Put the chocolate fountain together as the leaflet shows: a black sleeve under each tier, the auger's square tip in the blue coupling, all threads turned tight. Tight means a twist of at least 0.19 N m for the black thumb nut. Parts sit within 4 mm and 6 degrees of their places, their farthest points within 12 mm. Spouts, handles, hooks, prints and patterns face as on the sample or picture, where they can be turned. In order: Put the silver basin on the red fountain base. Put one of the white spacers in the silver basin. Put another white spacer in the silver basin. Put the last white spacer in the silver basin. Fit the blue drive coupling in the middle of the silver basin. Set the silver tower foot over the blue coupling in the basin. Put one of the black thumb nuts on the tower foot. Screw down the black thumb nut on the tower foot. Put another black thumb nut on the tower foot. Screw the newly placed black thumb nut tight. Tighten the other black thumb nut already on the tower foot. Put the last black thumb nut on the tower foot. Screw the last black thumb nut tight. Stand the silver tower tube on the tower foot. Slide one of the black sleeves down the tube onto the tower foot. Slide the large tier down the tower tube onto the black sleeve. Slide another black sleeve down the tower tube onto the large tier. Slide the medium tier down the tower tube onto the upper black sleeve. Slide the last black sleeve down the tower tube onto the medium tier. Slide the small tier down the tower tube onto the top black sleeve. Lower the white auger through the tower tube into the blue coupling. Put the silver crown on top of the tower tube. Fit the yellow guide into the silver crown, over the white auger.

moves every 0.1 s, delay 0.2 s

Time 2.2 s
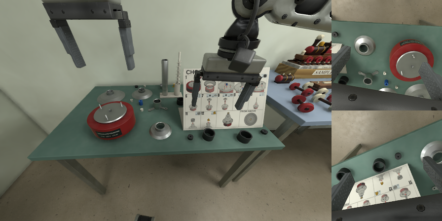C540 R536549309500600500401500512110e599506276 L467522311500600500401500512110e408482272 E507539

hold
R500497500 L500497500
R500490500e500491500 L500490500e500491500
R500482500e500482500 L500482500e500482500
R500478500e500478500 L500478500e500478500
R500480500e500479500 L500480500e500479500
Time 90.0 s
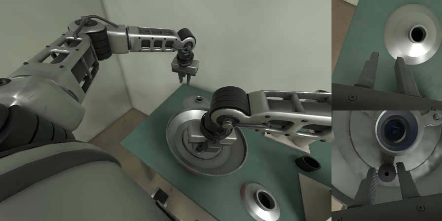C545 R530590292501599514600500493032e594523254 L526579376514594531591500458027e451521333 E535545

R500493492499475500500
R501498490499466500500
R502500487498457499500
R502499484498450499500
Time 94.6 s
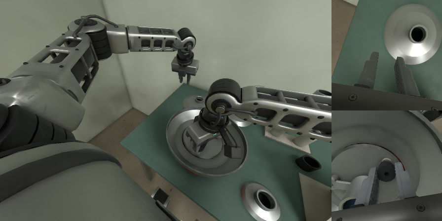C545 R530592292500600499410499457027e593532256 L526578376514594531591500458027e451521334 E535545

R501500500500556500500
R501500500500557500500
R500500500500557500500
R500500501500556500500
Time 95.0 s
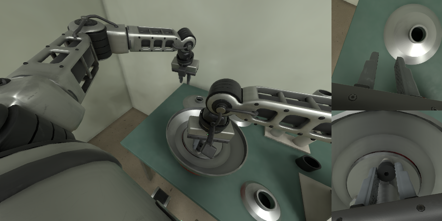C545 R530592292500600500403500526027e593532256 L526578376514594531591500458027e451521333 E535545

R500500501500556500500
R500500501500556500500
R500500501499556500500
R500500501499557500500
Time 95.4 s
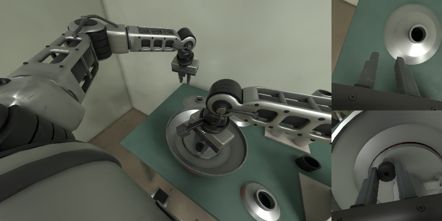C545 R531592292500600500453500589027e593533256 L526578376514594531591500458027e451521334 E535545

R499500501500557500500
R499500502500556500500
R499500502500556500500
R500500502500557500500
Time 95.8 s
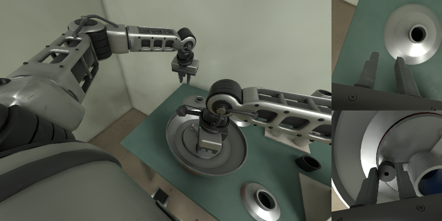C545 R531592291500600500534500594027e593534256 L526578376514594531591500458027e451521334 E535545

R500500502500557500500
R500500503500556500500
R500500503500556500500
R500500503500557500500
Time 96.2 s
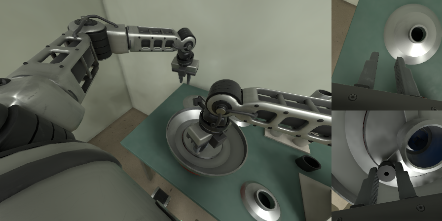C545 R530592291500600500592500538027e593534256 L526578376514594531591500458027e451521334 E535545

R500500503500557500500e500499500
R501500503500557500500
R501500503501556500500
R501500503500556500500
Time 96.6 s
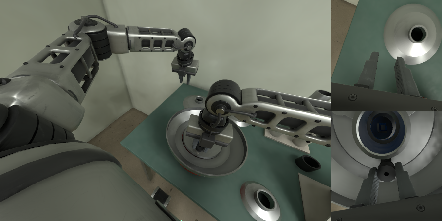C545 R530593291500600499591500458027e593536256 L526579376515594531591500458027e451521334 E535545

R501500503500557500500
R502500502500557499500
R502500502500557499500
R502499502500546499500
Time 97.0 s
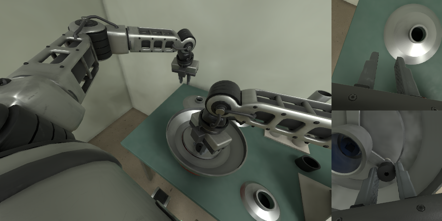C545 R530593291499600499530500405027e593536256 L526579376514594531591500458027e451521334 E535545

R502499502500524499500
hold
R502499501500501499500
hold
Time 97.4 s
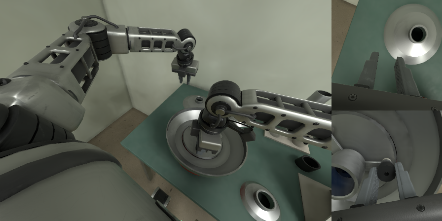C545 R530593291499600500478500402027e593537256 L526579376514594531591500458027e451521334 E535545

hold
R502499501500500499510
R502499501500500499505
R501500501
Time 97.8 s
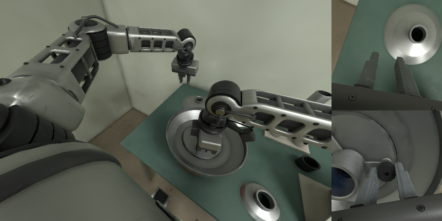C545 R530593291499600500477500403029e593537256 L526579376515594531591500458027e451521334 E535545

hold
R500500500500488500500
R500500500500465500500
R500500500500447500500
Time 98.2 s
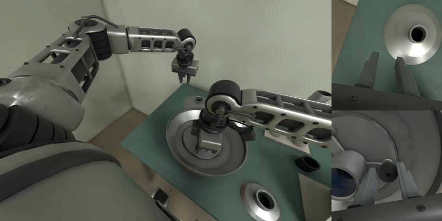C545 R531593292500600500479500402032e593537256 L526579376514594531591500458027e451521334 E535545

R500500500500441500500
R499500500500440500500
R499500500500440500500
R500500500500440500500
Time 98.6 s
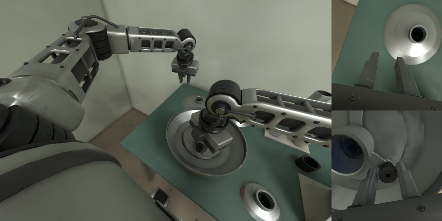C545 R531592292500600500552500414032e593536256 L526579376514594531591500458027e451521334 E535545

R500500500500440500500
R500500500500440500500
R500500500500440500500
R500500500500440500500
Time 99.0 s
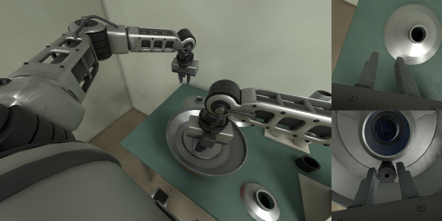C545 R530592292500600500599500486032e593535256 L526579376514594531591500458027e451521334 E535545

R500500500500440501500
R500500500500440501500
R500500500501440500500
R500500500501440500500
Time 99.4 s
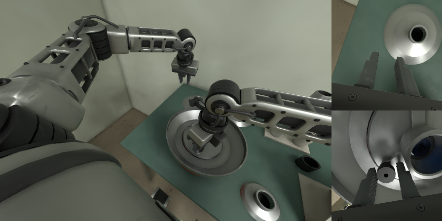C545 R530593292500600499574501568032e593534256 L526579376514594531591500458027e451521334 E535545

R500500500500440500500
R501500500500440500500
R500500500500440500500
R500500500500440500500
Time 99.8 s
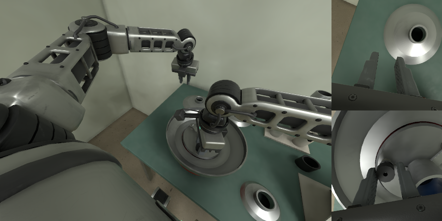C545 R530593292500600500494500600032e593534256 L526579376514594531591500458027e451521334 E535545

R500500500500440500500
R500500500500440500500
R500500500500440500500
R500500500500440500500
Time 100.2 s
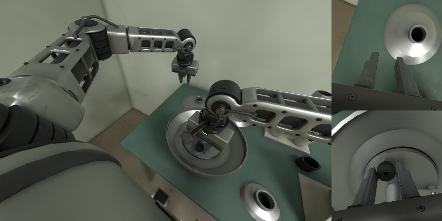C545 R531593292500600500419500559032e593533256 L526579376514594531591500458027e451521334 E535545

R500500500500440500500
R500500500500440500500
R500500500500440500500
R500500500500451500500
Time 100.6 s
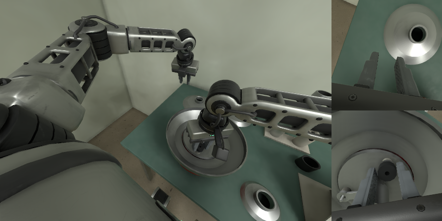C545 R530593292500600500403500474032e593533256 L526579376514594531591500458027e451521334 E535545

R500500500500474500500
hold
hold
R500500500500500500469
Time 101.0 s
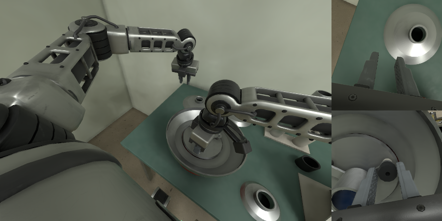C545 R530593292500600499432499427032e593533256 L526579376514594531591500458027e451521334 E535545

hold
hold
hold
R501500501501503500500
R501500501501523500500
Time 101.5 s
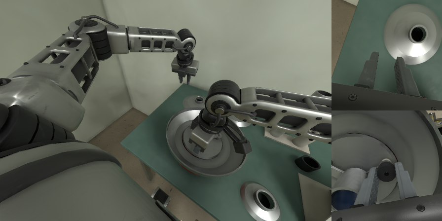C545 R530593291500600499432499426027e593533256 L526579376514594531591500458027e451521334 E535545

R501500501500546499500
R501500501500558499500
R501500501500560500500
R501500501500560500500
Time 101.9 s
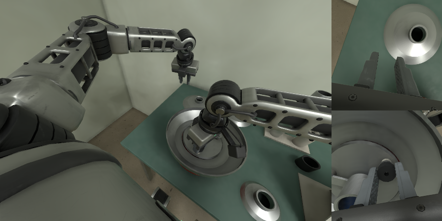C545 R530593292500600499412499452027e593533256 L526579376514594531591500458027e451521334 E535545

R501500501500561499500
R500500501500561500500
R500500501500560500500
R500500501500560500500e500499500
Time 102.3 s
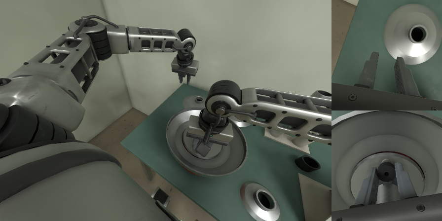C545 R530593292500600500407500538027e593534256 L526579376514594531591500458027e451521334 E535545

R500500501500561500500
R500500501500561500500
R500500501500561500500
R500500502500561500500
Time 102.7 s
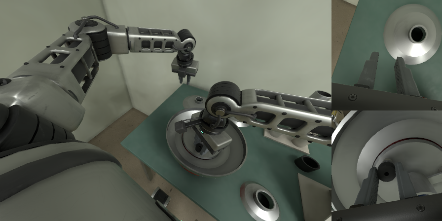C545 R530593291500600500471500596027e593534256 L526579376514594531591500458027e451521334 E535545

R500500502499560500500
R500500502500560500500
R500500502500561500500e499499501
R500500502500561500500
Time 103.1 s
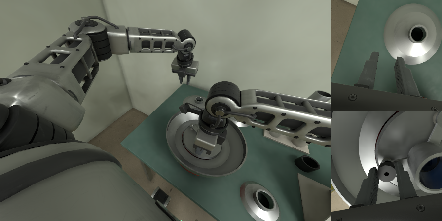C545 R531593291500600500555500583027e593535256 L526579376514594531591500458027e451521334 E535545

R500500502500561500500
R500500502501561500500
R501500503501560500500
R501500503500560500500
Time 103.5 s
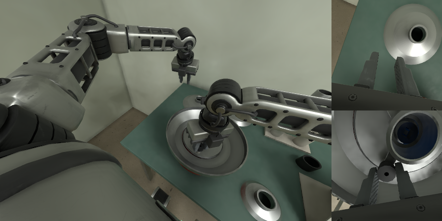C545 R530592291500600499600500509027e593534256 L526578376515594531591500458027e451521334 E535545

R501500503500561500500
R501500502500561500500
R501500502500561499500
R501500502500561499500
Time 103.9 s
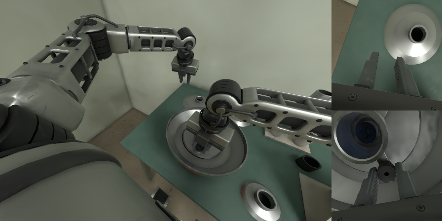C545 R530592291499600499570500429027e593535256 L526578376515594531591500458027e451521334 E535545

R501500502500558499500
R501500502500538500500
R501500502500516500500
hold
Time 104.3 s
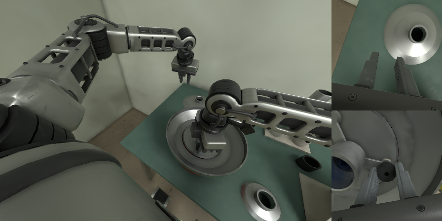C545 R530592291500600500491500400027e593536256 L526578376514594531591500458027e451521334 E535545

hold
R501500501500500500510
R501500501500500500504
R501500501
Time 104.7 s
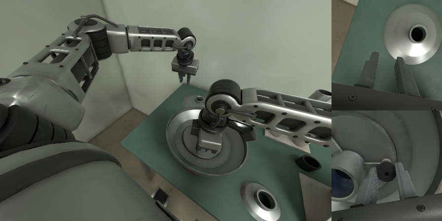C545 R530592291500600500477500403027e593536256 L526578376514594531591500458027e451521334 E535545

hold
R500500500500497500500
R500500500500479500500
R500500500500457500500
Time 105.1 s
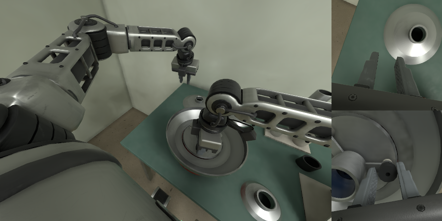C545 R530592292500600500477500403032e593536256 L526578376514594531591500458027e451521334 E535545

R500500500500446500500
R500500500500444500500
R500500500501443500500
R500500500501443500500
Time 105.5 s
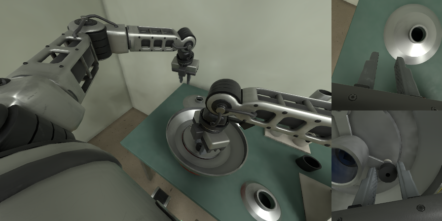C545 R530592292500600500528500404031e593536256 L526578376514594531591500458027e451521333 E535545

R500500500500444500500
R500500500500444500500
R500500500500443500500
R500500500500443500500
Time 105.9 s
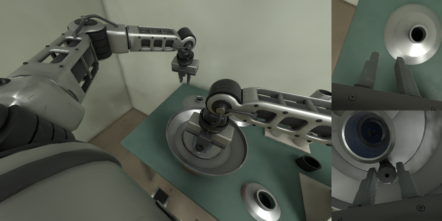C545 R530592292500600500590500456031e593535256 L526578376514594531591500458027e451521333 E535545

R500500500500443500500
R500500500501444500500
R500500500501444500500
R500500500500443500500
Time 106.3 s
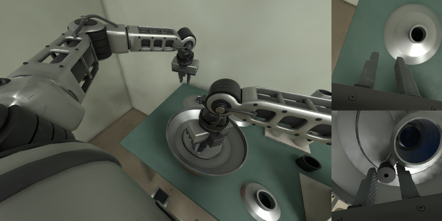C545 R530592292500600500593500538031e593534256 L526578376514594531591500458027e451521333 E535545

R500500500500443500500
R500500500500444500500
R500500500500444500500
R500500500500443500500
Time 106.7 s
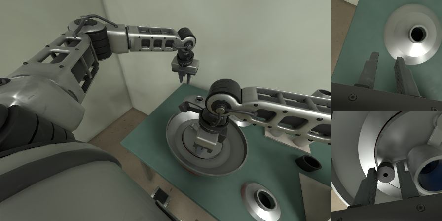C545 R530592292500600500534500594031e593534256 L526578376514594531591500458027e451521333 E535545

R500500500500443500500
R500500500500444500500
R500500500500444500500
R500500500500443500500
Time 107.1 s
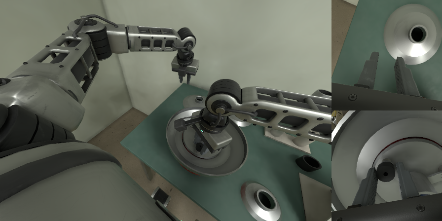C545 R530592292500600500453500588031e593533256 L526578376514594531591500458027e451521333 E535545

R500500500500443500500
R500500500500443500500
R500500500500444500500
R500500500500446500500e500494501
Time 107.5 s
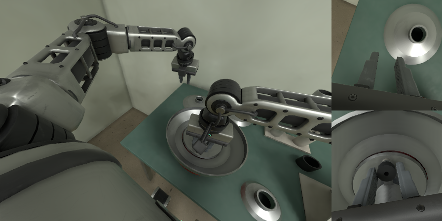C545 R530592292500600500403500525031e593533256 L526578376514594531591500458027e451521333 E535545

R500500500500464500500
R500500500500486500500
hold
hold
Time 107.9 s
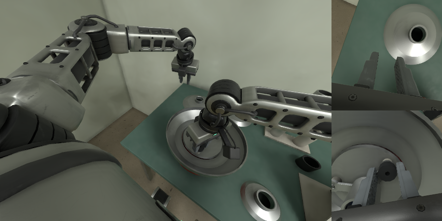C545 R531592292500600500411500455031e593531256 L526578376515594531591500458027e451521334 E535545

R500500500500500500469
hold
hold
hold
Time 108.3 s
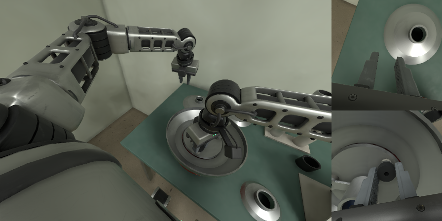C545 R530592292500600499412500453027e593532256 L526578376514594531591500458027e451521334 E535545

R501500501500503500500
R501500501500521500500
R501500501500543500500
R501500501500555500500
R501500501500557500500
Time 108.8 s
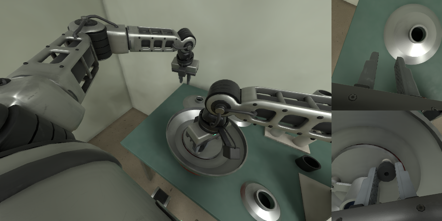C545 R530592292500600500407500464027e593532256 L526578376514594531591500458027e451521334 E535545

R501500501500557500500
R500500501500558500500
R500500501500558500500
R500500501499557500500
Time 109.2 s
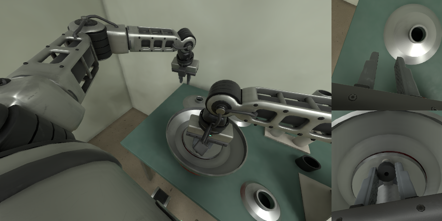C545 R530592292500600500409500542027e593532256 L526578376514594531591500458027e451521334 E535545

R500500501499557500500
R500500501500558500500
R500500501500558500500
R500500502500558500500
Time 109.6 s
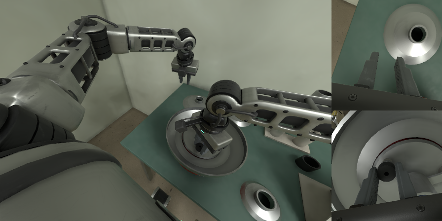C545 R531592291500600500470500596027e593533256 L526578376514594531591500458027e451521334 E535545

R500500502500558500500
R500500502500557500500
R500500502500557500500
R500500502500558500500
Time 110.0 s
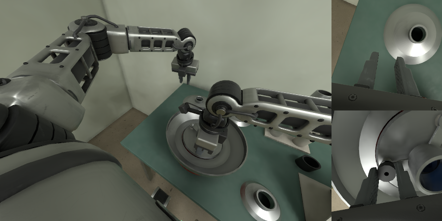C545 R531592291500600500551500586027e593533256 L526578376514594531591500458027e451521334 E535545

R500500503500558500500
R500500503500558500500
R500500503500558500500
R501500503500558500500
